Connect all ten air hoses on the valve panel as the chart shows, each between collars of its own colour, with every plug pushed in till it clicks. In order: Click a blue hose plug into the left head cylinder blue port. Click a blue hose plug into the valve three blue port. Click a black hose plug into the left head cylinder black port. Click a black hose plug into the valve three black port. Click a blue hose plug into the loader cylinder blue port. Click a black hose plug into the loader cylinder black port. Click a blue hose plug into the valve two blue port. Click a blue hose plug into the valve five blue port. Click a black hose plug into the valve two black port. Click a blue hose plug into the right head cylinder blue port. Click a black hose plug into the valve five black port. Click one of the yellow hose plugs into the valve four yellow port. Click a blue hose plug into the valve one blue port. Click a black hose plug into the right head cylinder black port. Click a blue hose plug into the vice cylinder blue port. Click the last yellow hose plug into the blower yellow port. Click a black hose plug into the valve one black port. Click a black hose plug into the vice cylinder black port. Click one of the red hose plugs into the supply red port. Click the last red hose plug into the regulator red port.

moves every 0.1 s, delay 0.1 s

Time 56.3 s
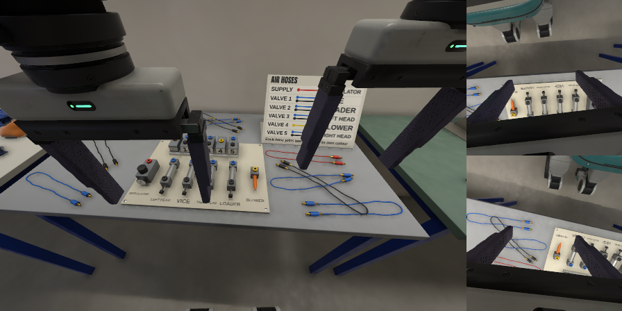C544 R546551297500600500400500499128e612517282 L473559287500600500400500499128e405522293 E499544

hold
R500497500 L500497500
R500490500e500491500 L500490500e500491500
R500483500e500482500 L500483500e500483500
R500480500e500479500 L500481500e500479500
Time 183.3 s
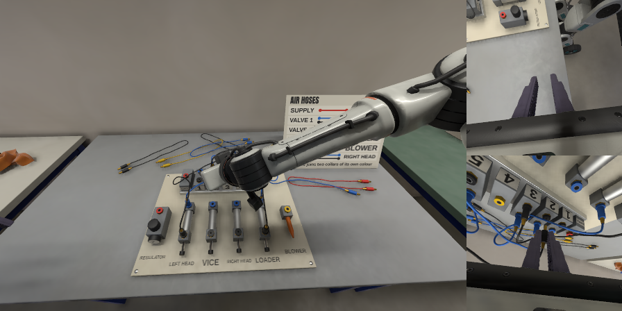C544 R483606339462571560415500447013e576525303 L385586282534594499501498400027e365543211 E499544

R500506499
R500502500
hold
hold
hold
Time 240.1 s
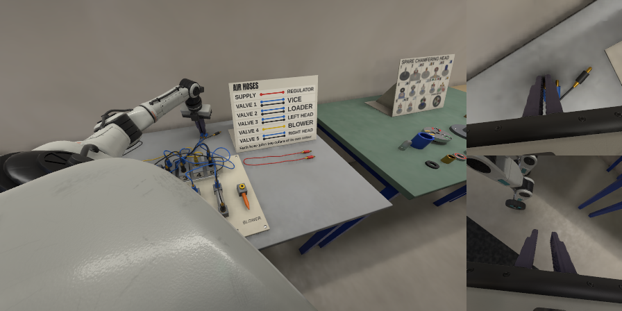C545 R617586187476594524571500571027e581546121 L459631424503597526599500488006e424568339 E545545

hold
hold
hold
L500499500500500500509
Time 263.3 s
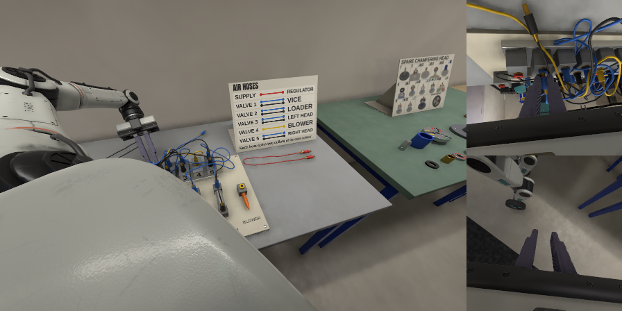C545 R617586187476594524571500571027e581546122 L429611348542558430586499551013e400539328 E545545

L498504504
hold
hold
hold
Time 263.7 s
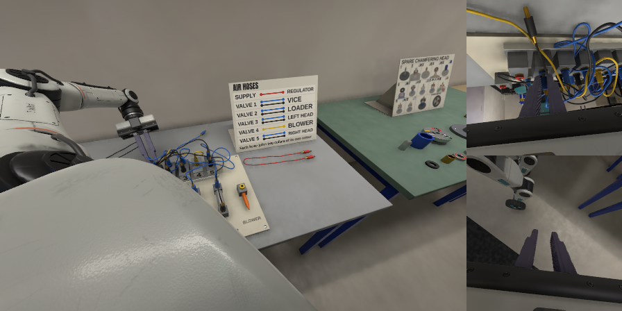C545 R617586187476594524571500571027e581546122 L428611348542558430586499551013e400539328 E545545

hold
L499503502
L499505502
L499507502
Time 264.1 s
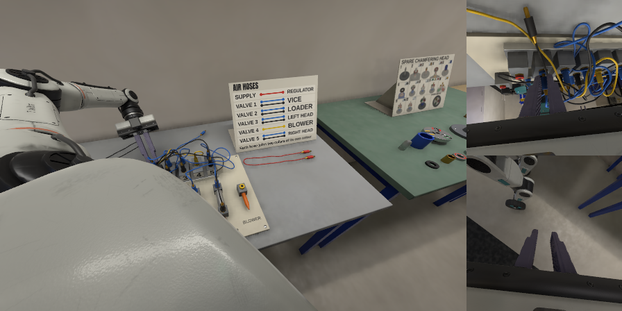C545 R617586187476594524571500570027e581546122 L428611349542558430586499551013e400540328 E545545

L499509502
L499511502
L499512501
L500513501
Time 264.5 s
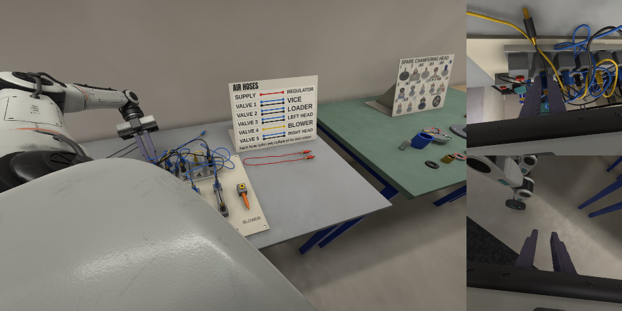C545 R617587187476594524571500571027e581546122 L428613349542558430586499551013e401541329 E545545

L500512500
L500514500
L500515500
L500501501500500501500
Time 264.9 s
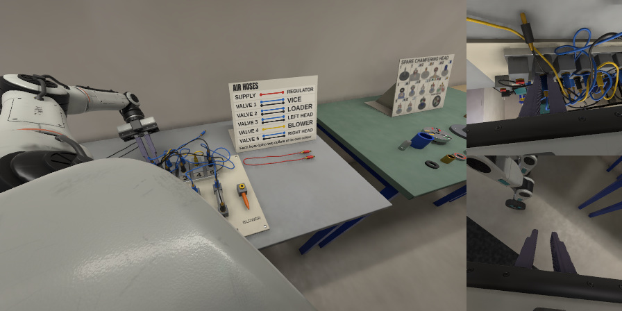C545 R617587188476594525571500571027e581546122 L428614349543557430586498551013e401542330 E545545

L500501500501500501500
L500501500
hold
L500501500500500501500
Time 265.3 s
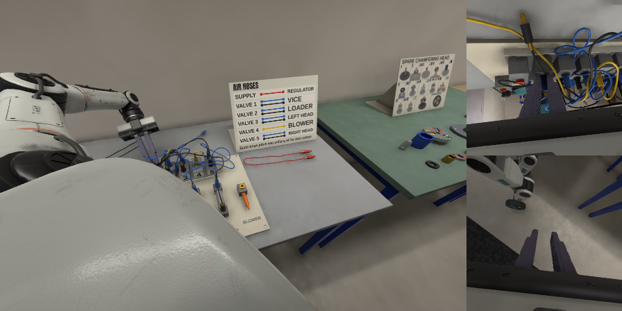C545 R617586187476594524571500570027e581546122 L428614349542558431586498551013e401541329 E545545

hold
L500502500500500501514
L500502500501500501500
hold
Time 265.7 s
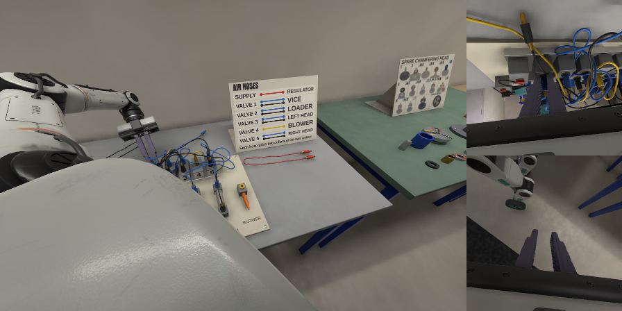C545 R617586187476594524571500570027e581546122 L428614349542559431586499551013e401541328 E545545

hold
hold
hold
L500501501500500501474
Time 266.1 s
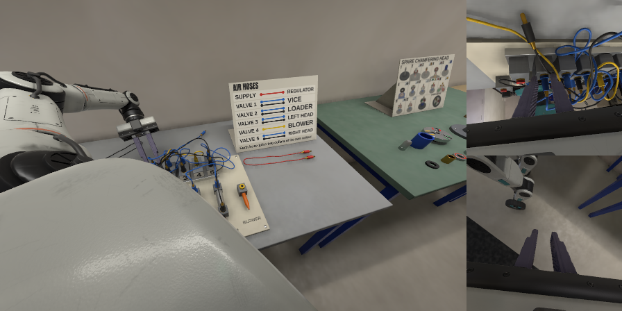C545 R617586187476594524571500571027e581546122 L428614349542559431586499551026e400540328 E545545

L498497504
L496492509
L492486514503500501500
L489483517506500504519
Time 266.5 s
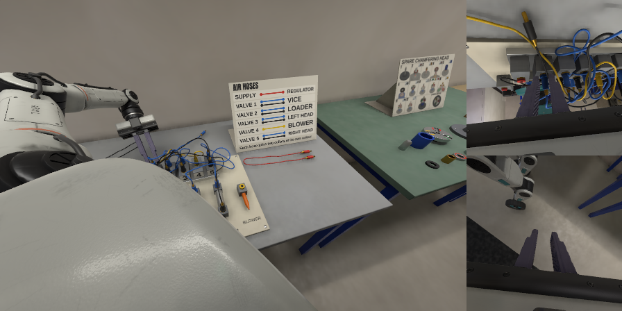C545 R617586187476594524571500571027e581546121 L427611351541560431586499551000e401541329 E545545

L488486517513499508500
L488493516520500512500
L488499514526500517500
L488503513530499519500
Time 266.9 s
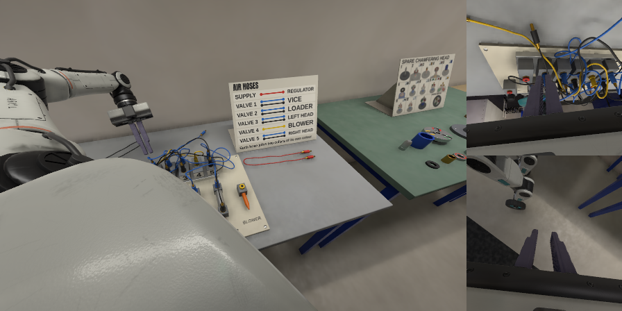C545 R617586187476594524571500570027e581546121 L421607359530580448586500551026e395527320 E545545

L488505512532499520500
L488506512531499519500
L490508512529500518500
L492510510526500516500
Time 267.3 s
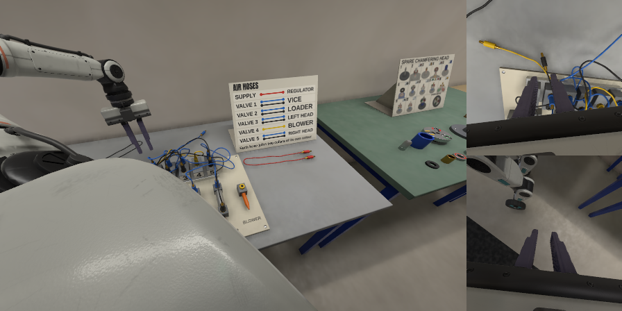C545 R617586187476594524571500571027e581546122 L415610365498600498585502552027e392509304 E545545

L495513507520500511500
L498516504513500506500
L499515502506500503500
L500511501
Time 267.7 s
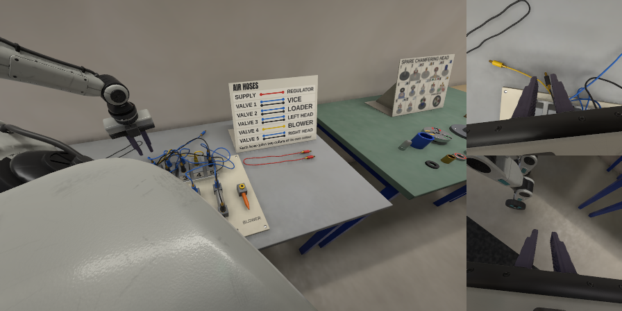C545 R617586187476594524571500571027e581546121 L413616367487597520585501553027e394504302 E545545

L500506499
hold
L500500500
hold
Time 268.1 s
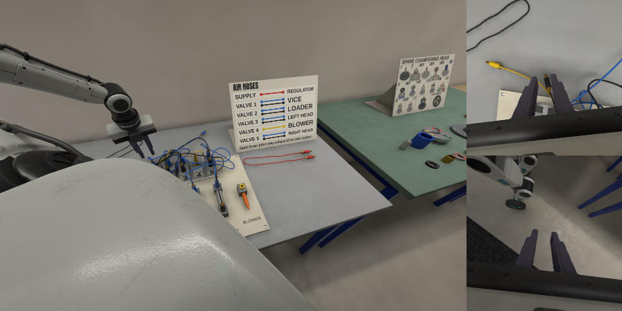C545 R617586187476594524571500571027e581546121 L413617367487597520585501553027e394505303 E545545

L500502501500499499494
L501508501498493498500
L502514501497489497500
L504515498498493497504
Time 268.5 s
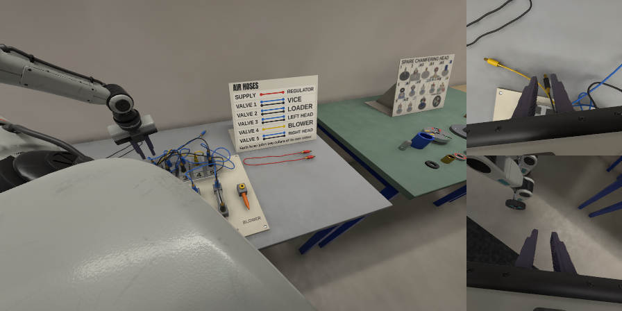C545 R617586187476594524571500571027e581546121 L414621367488598516580500560024e394507306 E545545

L504513496499498499500
L504513495
L502513496
L501510498
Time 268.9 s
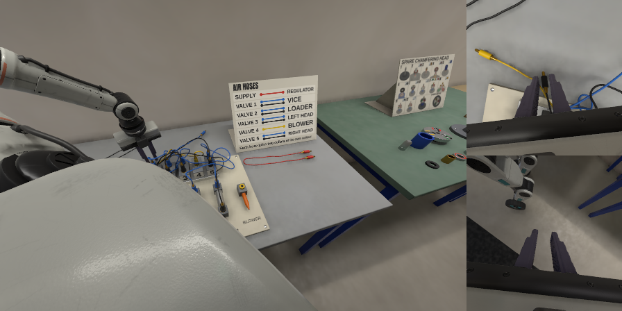C545 R617586187476594524571500570027e581546121 L415627365488598515579500562021e394510309 E545545

L501506499
L500503500
hold
hold
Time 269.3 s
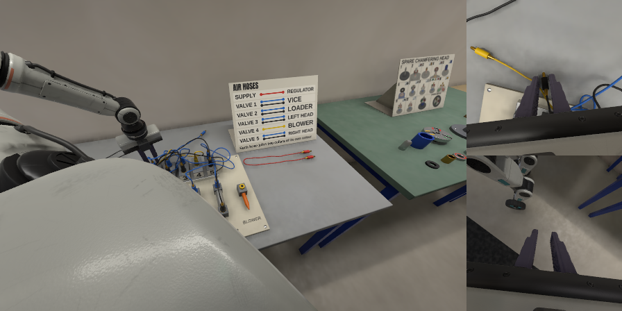C545 R617586187476594524571500570027e581546121 L416628365488598515579500562021e394510309 E545545

L501500500500500500479
hold
hold
hold
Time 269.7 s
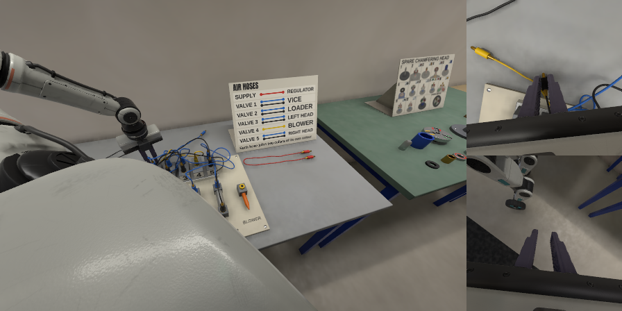C545 R617586187476594524571500571027e581546121 L416628365488598515579500562012e394510310 E545545

hold
hold
L500494500
L500487500
L501475499499500499500
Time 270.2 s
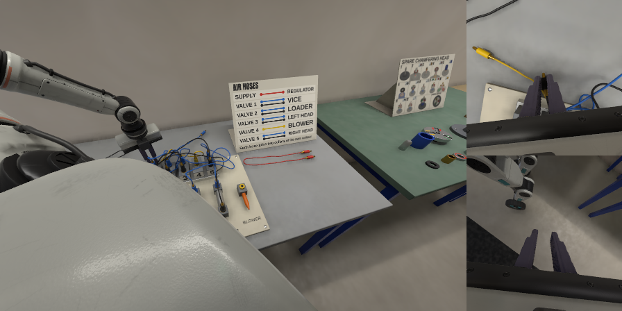C545 R617586187476594524571500571027e581546121 L416624365489598515579500562012e394509308 E545545

L504464497497500497500
L507455492494499495500
L511449488492499492500
L517448482491499490500
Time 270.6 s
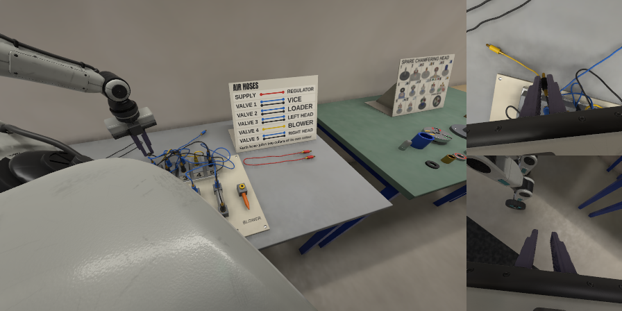C545 R617586187476594524571500571027e581546121 L419606362496600508578499563012e392503298 E545545

L523450476490498490500
L529456470488498490500
L534463465487498489500
L539472460487498488500e492508491
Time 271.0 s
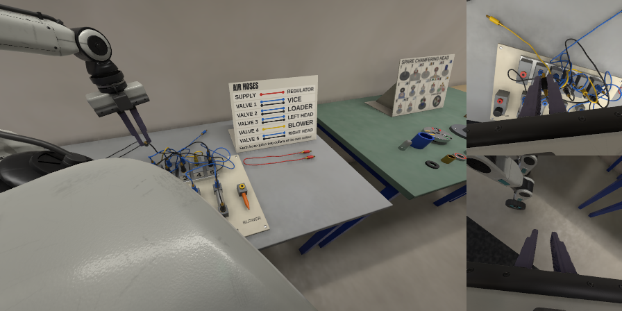C545 R617586187476594524571500571027e581546121 L431586349511599492576497565012e391501290 E545545

L542481456487498488500e489516494
L543491455487498489500e487523498
L544501455487498489500
L543511456487499489500
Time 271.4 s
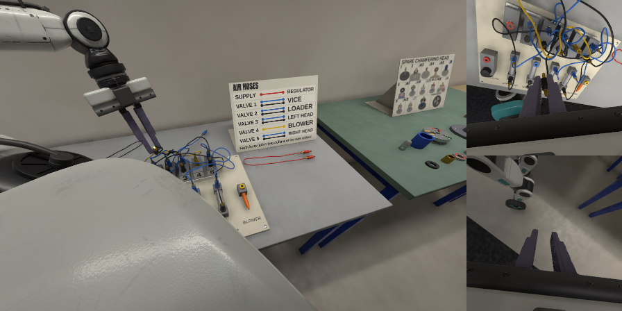C545 R617586187476594524571500571027e581546121 L450582330527593475573497568012e386509288 E545545

L542518457487499489500
L538527461487498489500
L534534465488498489500e500511517
L527538472489499490500
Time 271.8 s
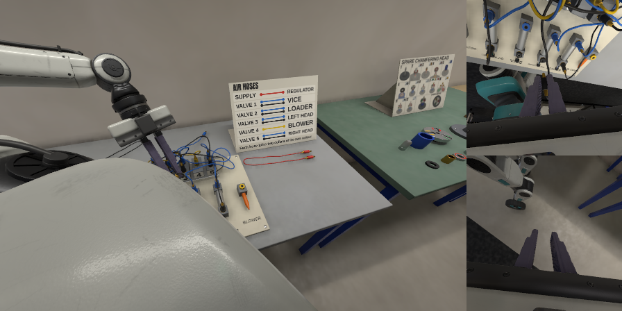C545 R617586187476594524571500571027e581546121 L467594312542580458571499570012e385514294 E545545

L520540479491499492500
L512538487494499495500
L506533493497499497500
L502523497
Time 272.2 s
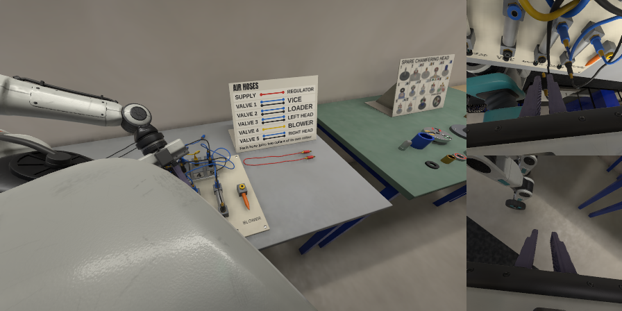C545 R617587187476594524571500571027e581546121 L473611306550571451570500571012e387521304 E545545

L500514499500500500500
L500506500
hold
L500500500
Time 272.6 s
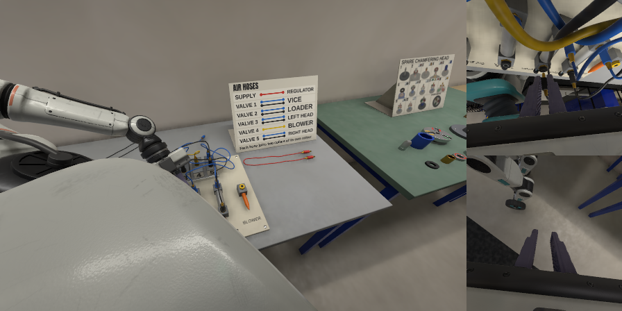C545 R617587187476594524571500571027e581546121 L473614305550571451570500571012e387523306 E545545

hold
hold
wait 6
L501501500
L501503500
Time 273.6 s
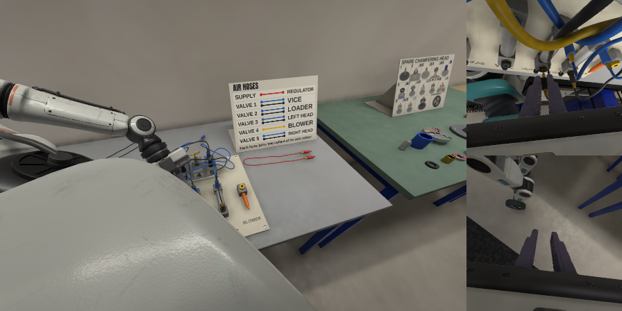C545 R617587187476594524571500571027e581546121 L473614305550571451570500571012e387523306 E545545

L501505500
L500505500
L500505500
L500505500
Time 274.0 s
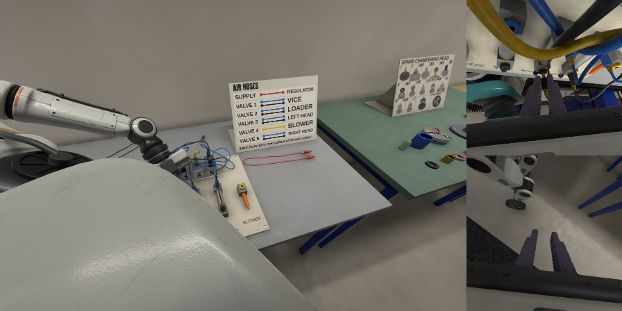C545 R617587187476594524571500571027e581546121 L473616306550571451570500571012e388523308 E545545

hold
L501502500
L501502500500500500500
hold
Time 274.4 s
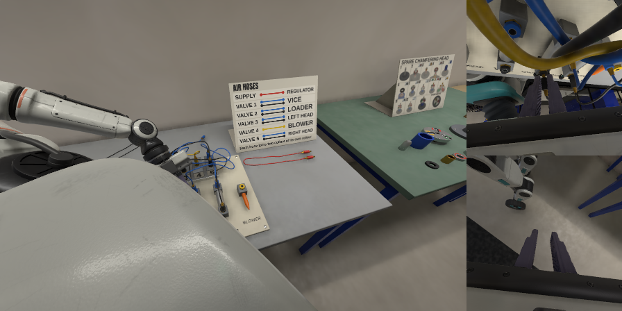C545 R617587187476594524571500571027e581546121 L473617306550571450570500571012e388524308 E545545

hold
hold
hold
hold
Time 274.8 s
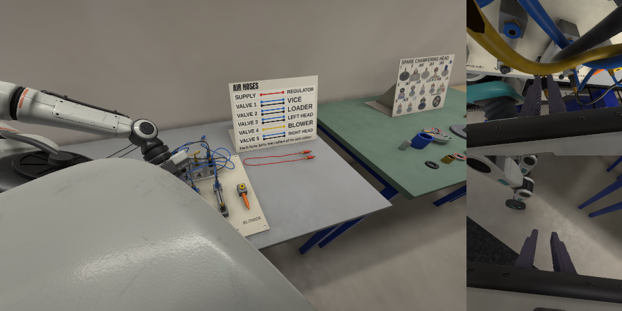C545 R617587187476594524571500571027e581546121 L473617306550571450570500571012e388524308 E545545

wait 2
L501503500
L501505500
L501506500
L501507500
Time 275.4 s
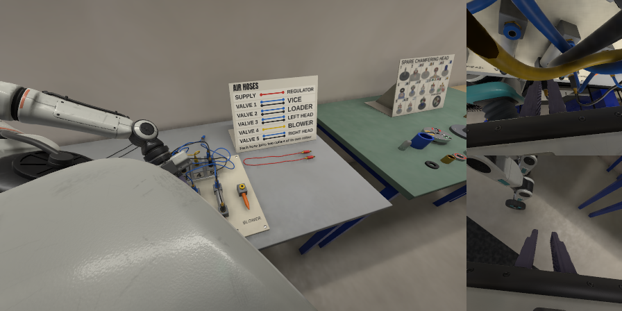C545 R617587187476594524571500570027e581546121 L473618306550570450570500571012e388524309 E545545

L501508500501499501500
L501510500
L501511500
L500500500500500500500
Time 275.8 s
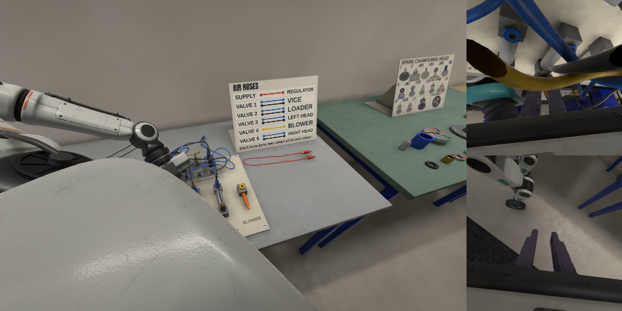C545 R617587187476594524571500571027e581546122 L474619306551570450570500572012e389525310 E545545

L501500500501500501500
hold
L501500500
hold
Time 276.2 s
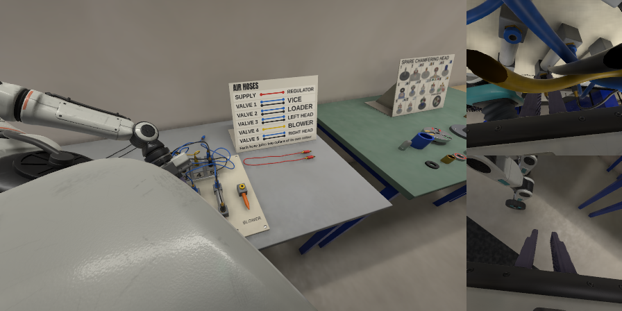C545 R617586187476594524571500570027e581546121 L473619306550571450570501572012e389525309 E545545

hold
hold
hold
L501500500501500500515
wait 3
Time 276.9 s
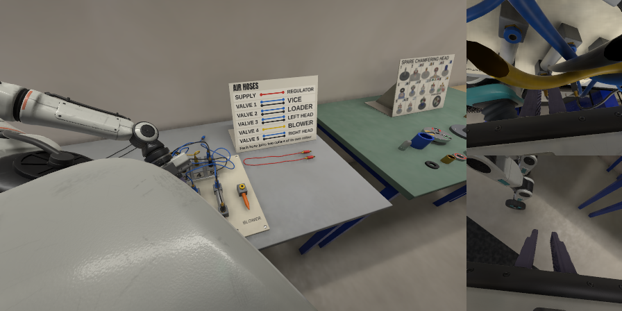C545 R617587187476594524571500571027e581546121 L473619306550571451570500571012e389524309 E545545

L501500500
hold
L500499501
L498495503
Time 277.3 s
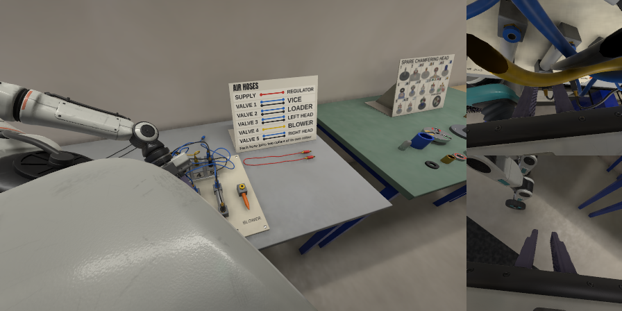C545 R617587187476594524571500571027e581546121 L474619306550571451570500571027e388524309 E545545

L494489506
L490480510501500500500
L489471514504501501500
L491463518510501502500
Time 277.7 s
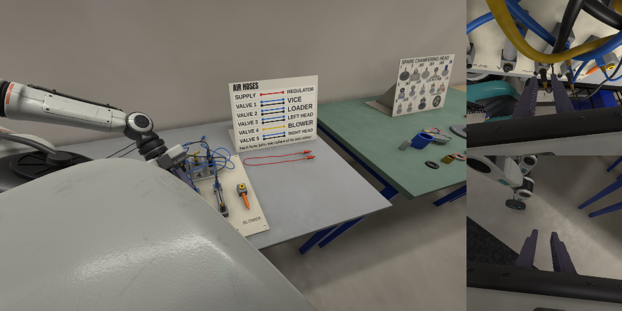C545 R617587187476594524571500571027e581546121 L470610310550573453570498571027e386520303 E545545

L493458522515502502500
L495457528520503503500
L497459536524503505500
L498465545526504507500
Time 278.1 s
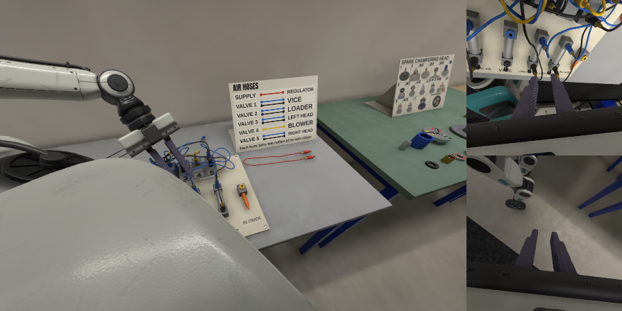C545 R617587187476594524571500570027e581546121 L467591323544587476573481565027e384515290 E545545

L499473553526505508500e505492507
L499483560526505509500e508491516
L498493563526506510500e509494521
L498502564526506511500e510495524
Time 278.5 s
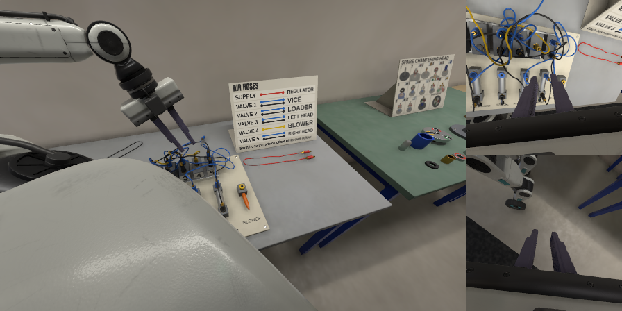C545 R617587187476594524571500571027e581546121 L466583349530595510582469548027e387511296 E545545

L498509563526505512500
L498516562525505513500
L498523559524505515500
L498529556524504516500
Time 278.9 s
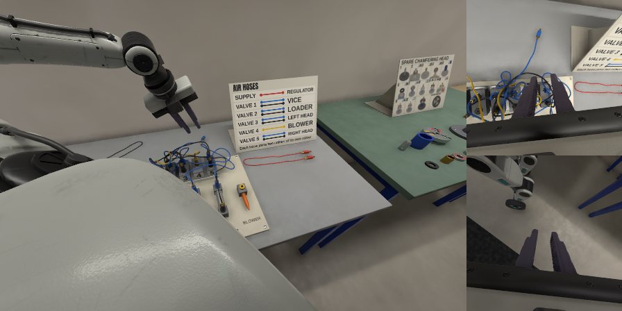C545 R617587187476594524571500571027e581546121 L465590376512590543592473530027e394512310 E545545

L498533551523504516500
L498538545522504517500
L499541538520503517500
L500539528517501515500
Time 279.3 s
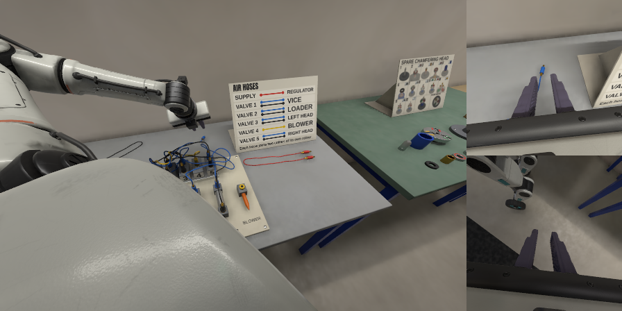C545 R617587187476594524571500571027e581546121 L464606396495572569598490518027e401532328 E545545

L499534518513501512500
L499525509508501507500
L500516503504500504500
L500507501
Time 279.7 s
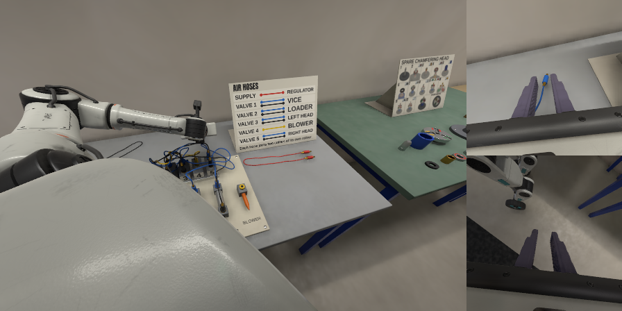C545 R617587187476594524571500570027e581546121 L464617402487561578599500517027e405550331 E545545

hold
L500501499
hold
hold
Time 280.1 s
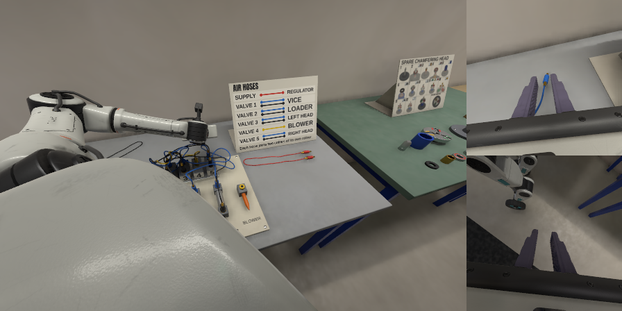C545 R617587187476594524571500570027e581546121 L464617402486561578599500517027e405551331 E545545

hold
hold
hold
hold
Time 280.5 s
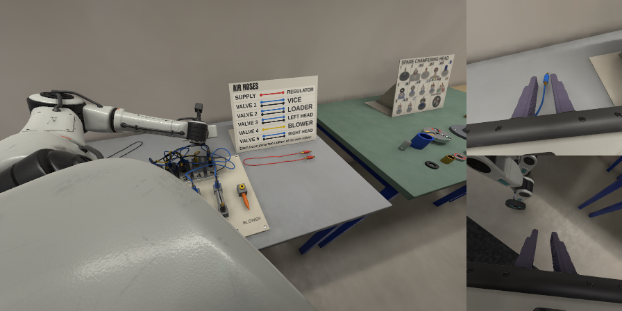C545 R617587187476594524571500571027e581546121 L464617402486561578599500517027e405551331 E545545

hold
hold
hold
hold
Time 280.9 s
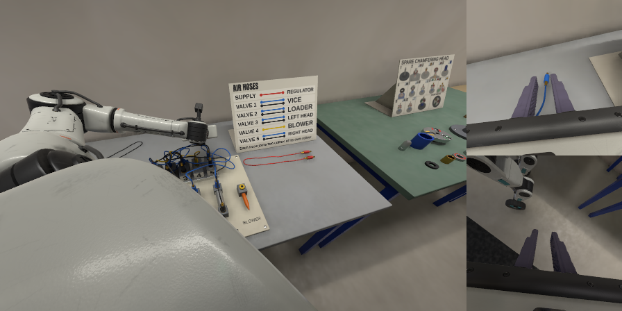C545 R617587187476594524571500571027e581546121 L464617402486561578599500517027e405551331 E545545

hold
hold
hold
hold
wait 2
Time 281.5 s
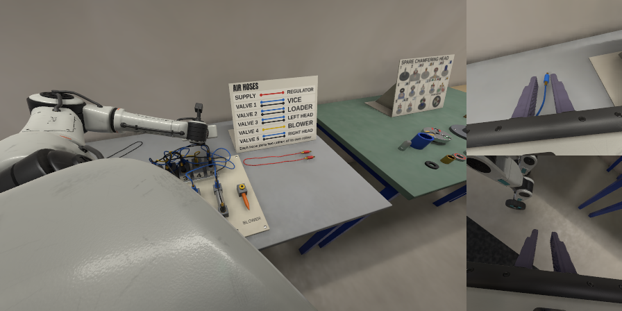C545 R617587187476594524571500571027e581546121 L464617402486561578599500517027e405551331 E545545

hold
hold
hold
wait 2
L500496503497502500500
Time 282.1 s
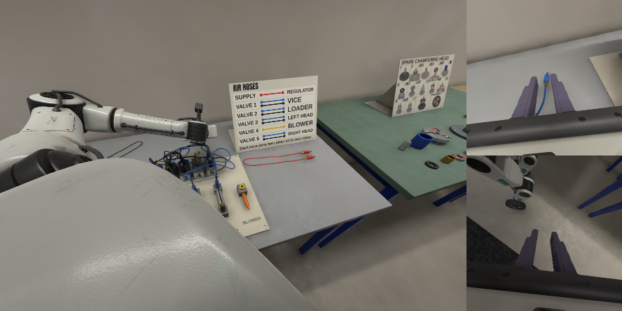C545 R617587187476594524571500571027e581546121 L464617402486561578599500517027e405551331 E545545

L499492506493504500500
L498488513487507500500
L498487519482510499500
L499493521481511498500
